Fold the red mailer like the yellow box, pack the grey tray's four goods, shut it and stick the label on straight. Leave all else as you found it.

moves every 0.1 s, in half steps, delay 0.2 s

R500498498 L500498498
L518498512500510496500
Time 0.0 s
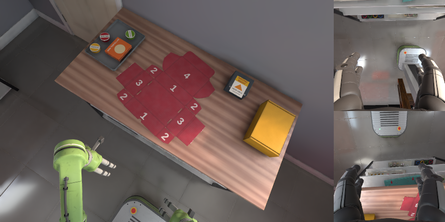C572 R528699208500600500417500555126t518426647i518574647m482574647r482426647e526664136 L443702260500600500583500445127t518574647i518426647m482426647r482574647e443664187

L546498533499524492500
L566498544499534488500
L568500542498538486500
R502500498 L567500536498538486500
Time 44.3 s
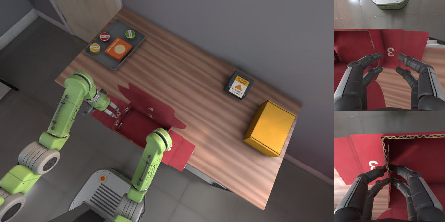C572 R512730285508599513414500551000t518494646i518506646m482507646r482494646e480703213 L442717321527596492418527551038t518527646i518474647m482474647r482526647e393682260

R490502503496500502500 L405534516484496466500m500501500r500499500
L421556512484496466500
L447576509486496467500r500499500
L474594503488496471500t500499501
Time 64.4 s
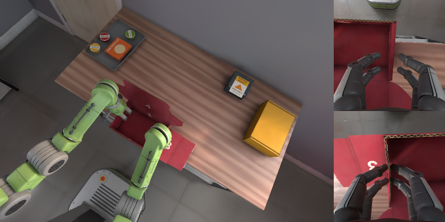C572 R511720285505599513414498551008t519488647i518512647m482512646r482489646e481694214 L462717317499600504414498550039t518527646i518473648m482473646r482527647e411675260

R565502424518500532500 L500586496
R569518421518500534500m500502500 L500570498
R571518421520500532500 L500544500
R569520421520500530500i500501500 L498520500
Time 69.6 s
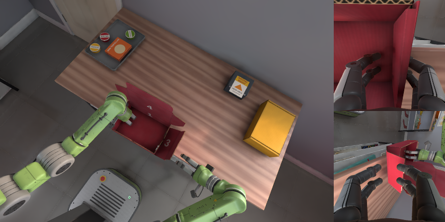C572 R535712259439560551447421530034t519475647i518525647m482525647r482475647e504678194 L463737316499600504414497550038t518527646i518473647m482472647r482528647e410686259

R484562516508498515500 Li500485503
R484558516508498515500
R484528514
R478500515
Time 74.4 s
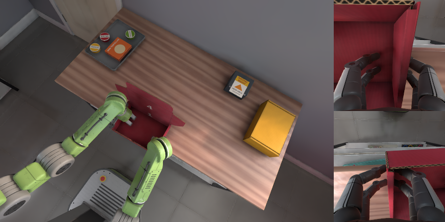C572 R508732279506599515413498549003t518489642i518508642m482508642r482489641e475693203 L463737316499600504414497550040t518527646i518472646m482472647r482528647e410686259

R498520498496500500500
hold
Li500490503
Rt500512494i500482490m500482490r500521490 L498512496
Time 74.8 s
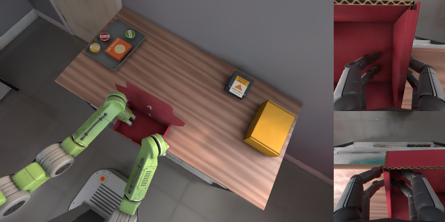C572 R508732279510599512413502549003t518489642i518508642m482508642r482489642e474692203 L463737316499600505414497550040t518527646i518472647m482472647r482528647e410686259

Rt500504498i500494497m500493497r500508497 L498500500500498502500
Rt500499500i500501500m500500501r500500501 L496490499500496500500t500497500i500497502m500503500r500497500
Rt500499500m500501500r500499500 L486480486503496496500t500495500i500506500m500505500r500494500
Rt500498501i500501500m500501500r500499501 L470476469509498489500i500510498m500505500
Rt500498501i500502501m500502500r500499501 L461476458510500485500t500495500i500510498m500505500r500494500
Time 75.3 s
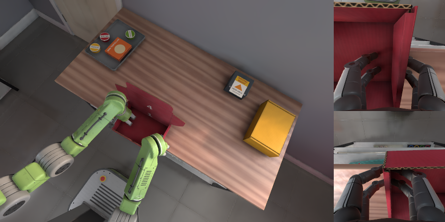C572 R508733279509599512413502549006t518487642i518509642m482509643r482487642e474693203 L462735315500600505413498548040t518525646i518469649m482475647r482526647e409686258

R500500496500500502500t500494501i500508501m500508501r500495501 L459476459508500485500t500495500i500508499m500505500r500494500
R501460496503500506500t500490503i500512503m500512503r500490503 L473482473t500495500i500506499m500505500r500494500
R508422497505500511500t500491503i500511503m500511503r500489503 Lt500495500i500506500m500505500r500494500
R517410504504498516500t500495502i500508503m500508502r500493503 Lt500495500i500505500m500505500r500494500
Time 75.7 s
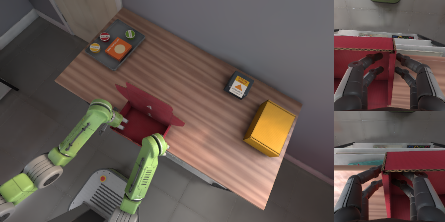C572 R507731279507599512413500549019t518481644i518516643m482516644r482482644e475692203 L455730308510599511413503548023t518518646i518480647m482481647r482519647e398690248

R526426511500498520500 Lt500495500i500505500m500505500r500494500
R545458525501498522500i500503501m500503501 Lt500495500i500505500m500506500r500494500
R558490531500500520500 Lt500495500i500505500m500506500r500494500
R543504523499500512500 Lt500495500i500505500m500506500r500494500
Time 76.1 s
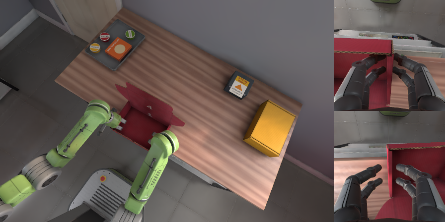C572 R513717282494599515413488548032t518476646i518524646m482524646r482475646e482681209 L455730308509599510412503548011t518513647i518486647m482486647r482512647e398689248

R517502508 Lt500499500i500501500m500502499r500498499
R500500498502500500500t500499500 Lt500490495i500515493m500516492r500484492
R498500496 Lt500481489i500528484m500529483r500471482
Lt500474484i500536476m500537475r500462474
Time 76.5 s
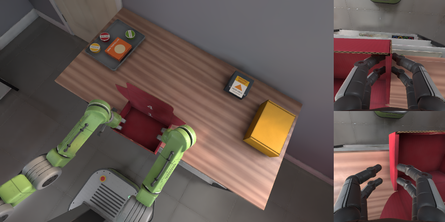C572 R518717285488598514414483548033t518475646i518524647m482525647r482475647e487678213 L455730308509599510413503548006t519510647i518488647m482489647r482510647e398689248

Lt500476485i500535477m500536476r500464475
Lt500477486m500536477r500464476
R502508500500498500500 Li500535478
R504518500
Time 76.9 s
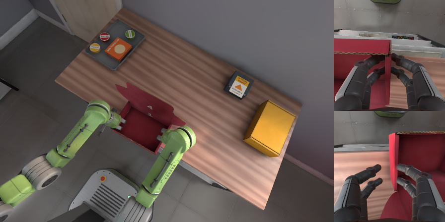C572 R519717285489598515414483548033t518475646i518524647m482525647r482475647e487678213 L455730308509599510413503548003t519508645i518489646m482490646r482508646e398689248

R504526498
R502530498
R500540496e500528500
R500548496
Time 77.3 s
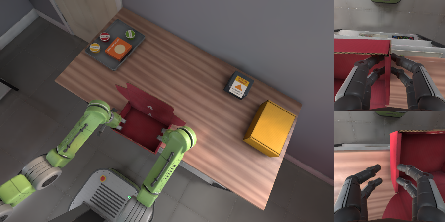C572 R519720285488598516414482547035t518475646i518526645m482525647r482475647e487680213 L455730308509599510413503548003t519508645i518489646m482490646r482508646e398689248

R500546496496500499500
R501546496i500499504
hold
Ri500499505m500500502
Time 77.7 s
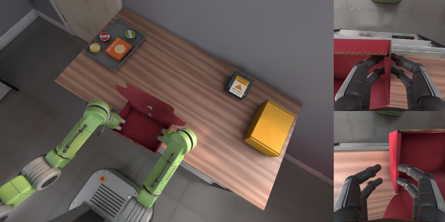C572 R519720286486598517414480546035t518475646i518526644m482525645r482475647e488681213 L455730308510599510412503548003t519508645i518489646m482490646r482508646e399690248

R500538496
R500508496i500499505m500500502
R500478496i500499505m500500502
R498474496i500499504
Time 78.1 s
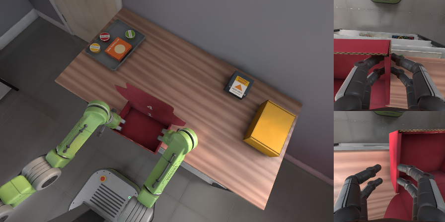C572 R519720285486598516414480547035t518475646i518526646m482526647r482475647e488680214 L455730308509599510412503548003t519508645i518489646m482490646r482508646e399690248

R498480496i500499501m500499499
Ri500499498
Ri500500497m500500499
R498498498
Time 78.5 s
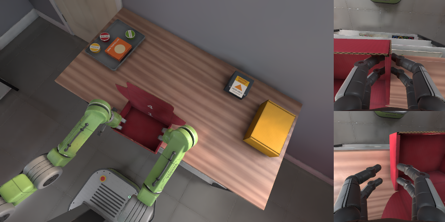C572 R519717285488598514414482547034t518475646i518525649m482525647r482475647e487678214 L455730308509599510413503548003t519508645i518489646m482490646r482508646e398690248

hold
B500502499
B502508495
B504517488
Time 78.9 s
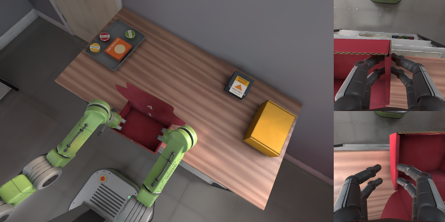C572 R519717285488598514414483547034t518475646i518525647m482525647r482475647e487678214 L455730308509599510413503548003t519508645i518489646m482490646r482508646e398690248

B506527482
B507536477
B509544472
B512551467
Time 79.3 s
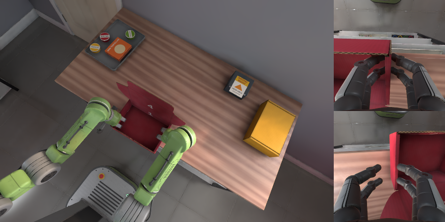C572 R517717287489598515416482551034t518475646i518525647m482525647r482475647e481678217 L454730313509599510415503552003t519508645i518489646m482489646r482508646e394690256

B513557463
B514561459
B515565457
B517567455
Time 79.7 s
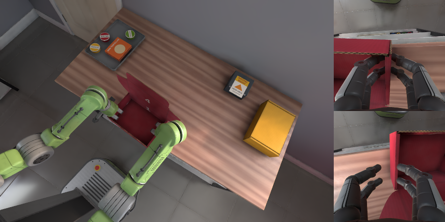C572 R510717292490598516422483560034t518475646i518525647m482525647r482475647e468678227 L450730325511599509421503561003t519508645i518489646m482489646r482508646e385690274

B517569455
B516568455
B515567455
B515564457
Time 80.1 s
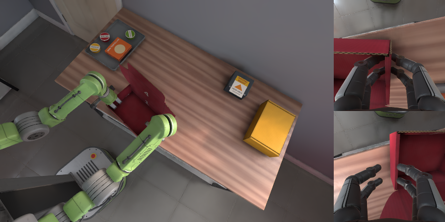C572 R503717300493598517430483569034t518475646i518525647m482525647r482475647e453678240 L448730340512599507430503571003t519508645i518489646m482489646r482508646e377690298

B514561460
B513555464
B511549467
B510542472
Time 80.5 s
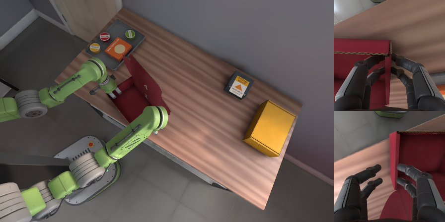C572 R498717307495598518439483577034t518475646i518525647m482525647r482475647e441678254 L447730354513599506438503579003t519508645i518489646m482489646r482508646e372690320

B507534478
Lt500477487i500535477r500465477 B505525484
B503515490
hold
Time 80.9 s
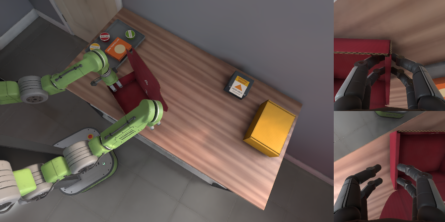C572 R495717312496598518444483581034t518475646i518525647m482525647r482475647e435678262 L448730362513599505444503583003t519508645i518489646m482489646r482508646e371690333

hold
hold
Lt500484491i500526485m500527485r500474485
Lt500506503i500503500m500504500r500498500
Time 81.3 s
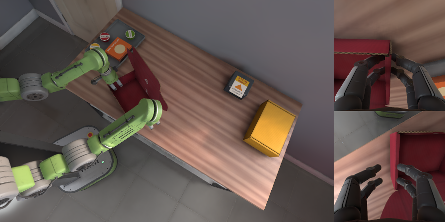C572 R495717311496598518445483582034t518475646i518525647m482525647r482475647e434678263 L449730362513599505444503583003t519508645i518489646m482490646r482508646e371690334

Lt500551504i500454505m500454505r500545505
Lt500580490i500425494m500421491r500583489
Lt500578479i500422485m500418482r500586480
Lt500543480i500451481m500448478r500551480
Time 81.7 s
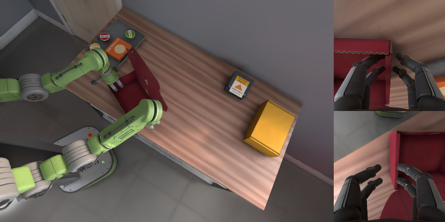C572 R495717312496598518445483582034t518475646i518525647m482525647r482475647e434678263 L449730362513599505444503583086t519555650i518453652m482452652r482546652e371690334

Lt500519487i500472483m500475484r500523485
hold
Lr500505496
Lt500501498
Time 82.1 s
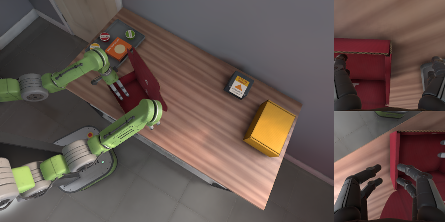C572 R495717312496598518445483582034t518475646i518525647m482525647r482475647e434678263 L449730362513599505444503583127t519600629i518400631m482399630r482600630e371690334

hold
R500480498500502502500t500501501i500499500 L498476500t500494505i500506504m500506504r500494504
R501450496501508506500t500506498i500489497m500490497r500510497 L498436500t500489509i500512508m500512508r500487508
R503434496504516514500t500501500i500498500m500498500r500502500 L496414515500498500500t500489509i500512507m500513508r500487508
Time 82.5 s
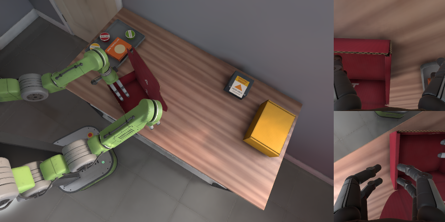C572 R495716312496598518445482582034t518475646i518525647m482525647r482475647e434677263 L449729362513599505444503583127t519600628i518399630m482399630r482601630e371689334

R503444494504524520500t500504499i500494499m500494499r500506499 L489420540500492500500t500489508i500510506m500511507r500489507
R505456493507528523500t500512497i500484495m500484495r500516495 L484446568500486502500t500487509i500508505m500509506r500490507
R507462493507530525500t500501500i500498500m500498500r500502500 L481474589502482502500t500488508i500511507m500512508r500488508
R509462493505530526500t500496502i500506502m500506502r500494502 L478492599502480502500t500489507i500513508m500513508r500488508
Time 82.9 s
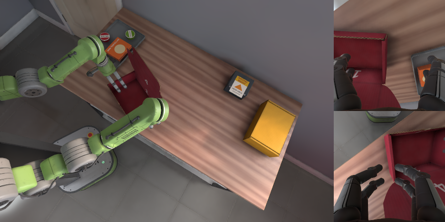C572 R496704311487596523461474588018t518482645i518516645m482516645r482484645e439666263 L447714370512599506440503580127t519585640i518412638m482413639r482586639e374681338

R509460491505530526500e532460494 L476498602502478500500t500491503i500513506m500513505r500487505
R507460491507530525500t500497501e531472492 L480498603502478500500t500492502i500512504m500512503r500493503
R507462489507530525500e529478490 L488496602502478502500t500494500i500504502m500504501r500494501
R507460491505530526500e527476491 L498490601502478502500i500504501m500503500r500496500
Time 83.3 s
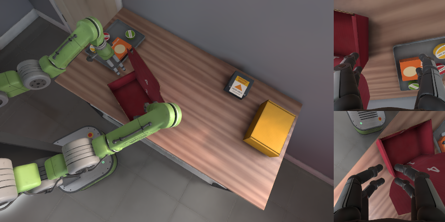C572 R498696310475592531487465593027t518478647i518521647m482521646r482479646e444657261 L443713391511599508429502570127t519572647i518427646m482429646r482572647e376679346

R507462491505530526500e527478489 L506488602504478500500t500504499i500506501m500506501r500495501
R507462491505530526500e525478487 L508490602504482500500t500494503i500523503m500522503r500479503
R507462489507530525500e522482485 L504492602504484500500t500498500i500500499m500501500r500500499
R507462491507530525500e520486485 L502494580504488500500t500488502i500510502m500511502r500488502
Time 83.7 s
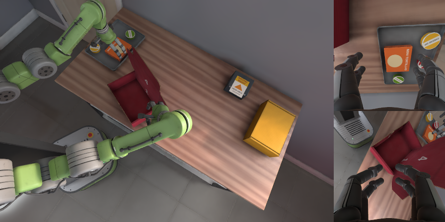C572 R500688308467585541514461591027t518478646i518522647m482522647r482478647e449652258 L444711413508599510419501559117t519570647i518437648m482438648r482564648e383674358

R507464493507530523500e516492486 L499496540t500502499i500490498m500489498r500510498
R507462491507530523500e514494486 Lt500503499
R505462489507530525500e512496484
R505462489507530525500e512496484
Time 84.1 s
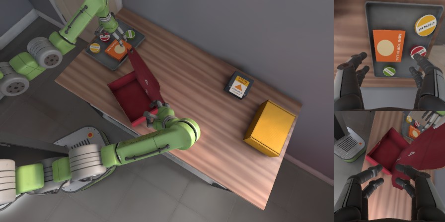C572 R502681307463576553540461583027t518478646i518522647m482522647r482478647e451650255 L444711424507599511416500555114t519566648i518436648m482436648r482564648e386671365

R507462493505528526500e512496486
R508462499505528526500e511500489
R509462505507530525500e513512490 Le502498502
R509466511507530525500
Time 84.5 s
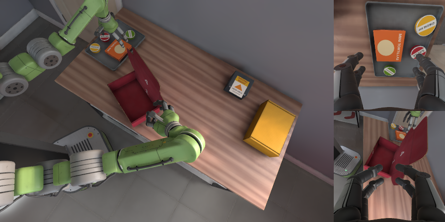C572 R503672306462567564563468571027t518478646i518522647m482522647r482478647e453649252 L445711423508599512416500555119t519568647i518433647m482433647r482567647e386671365

R508470515507530525500
R509472521507530525500
R509480527507530525500
R510482535505528524500
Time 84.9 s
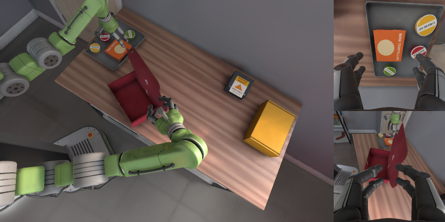C572 R506666310466557575582478554027t518478646i518522647m482522647r482478647e454652250 L445711423508599512416500555119t519568647i518433647m482433647r482567647e386671365

R513480543505526522500
R513482537504518514500
R504490520503508506500
R499496504
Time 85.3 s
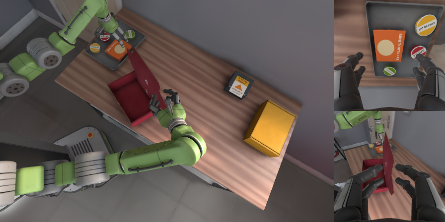C572 R509662318472550582592490538027t518478646i518522647m482522647r482478647e455654252 L445711423508599512416500555119t519568647i518433647m482433647r482567647e386671365

Re506524501
hold
hold
hold
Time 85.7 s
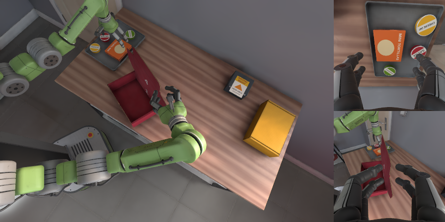C572 R510662319472549582592490537027t518478646i518522647m482522647r482478647e455655252 L445711423508599512416500555119t519568647i518433647m482433647r482567647e386671365

hold
hold
R496498499
Re502512502
R496498499 L498498500
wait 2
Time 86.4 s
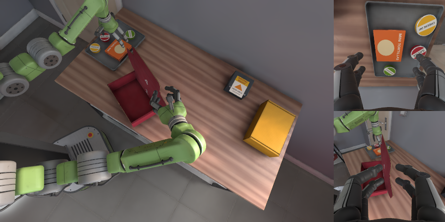C572 R509662319472549582592490537027t518478646i518522647m482522647r482478647e455656252 L445711423508599512416500555119t519568647i518433647m482433647r482567647e386671365

L498542500492500503500
L496582500487500508500
L496596500
L498578500496500502500
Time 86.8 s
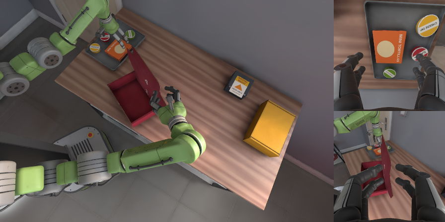C572 R509662319472549582592490537027t518478646i518522647m482522647r482478647e455656252 L444719423505600507416500555119t519568647i518433647m482433647r482567647e387673366

L498558498
R496498497 L498536498
L498520498
L496512499t500497500i500502500m500502500r500499500
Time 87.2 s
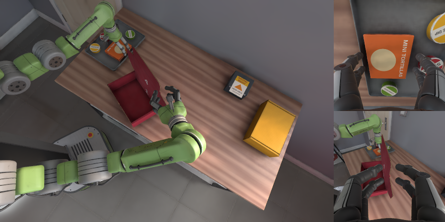C572 R509662319472549582592490537027t518478646i518522647m482522647r482478647e455656252 L444732424503600505416500555119t519568647i518433647m482433647r482567647e387678367

L496506500t500494500i500504500m500504500r500497500
L496508500m500504500
L496508500i500506501m500504500r500497500
L496510500t500499500i500507501m500504500r500497500
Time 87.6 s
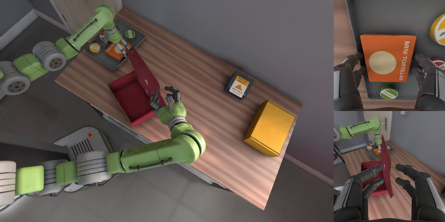C572 R509662319472549582592490537027t518478646i518522647m482522647r482478647e455656252 L444734424504600505416501555115t519562647i518432646m482436647r482565647e387679367

Lt500499500i500508501m500504500r500497499e502512498
L496508499502498502500t500498500m500499500r500497499
Li500509502r500497500
Lt500498500i500510502r500495500
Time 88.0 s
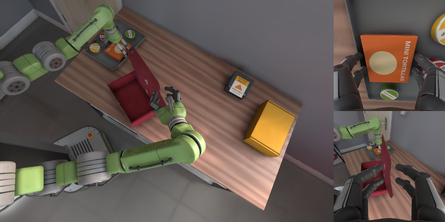C572 R509662319472549583592490537027t518478646i518522647m482522647r482478647e455656252 L444734424505600504416502555113t519560647i518432645m482439647r482561647e387679367

Lt500498500r500495500
hold
L494506501t500498500i500511502r500501500
L490506503r500502500
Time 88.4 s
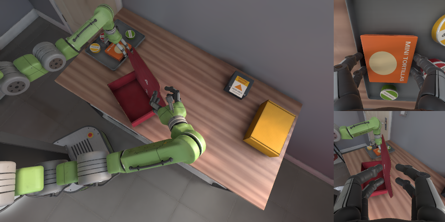C572 R509662319472549582592490537027t518478646i518522647m482522647r482478647e455656252 L444734424505600504416502554110t519558647i518432644m482437647r482557647e386679367

L485506506m500499500
L489508505t500499500i500504502
L490510503
Lt500503500i500506502r500499500
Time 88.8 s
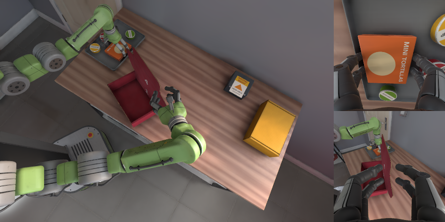C572 R509662319472549582592490537027t518478646i518522647m482522647r482478647e455656252 L443735425505600505416501554106t519557647i518436645m482435647r482559647e386680367

L494506501t500499501i500512503m500508502r500493501
Lt500495501i500519503m500514503r500487501
Lt500491501i500522503m500518503r500485501
hold
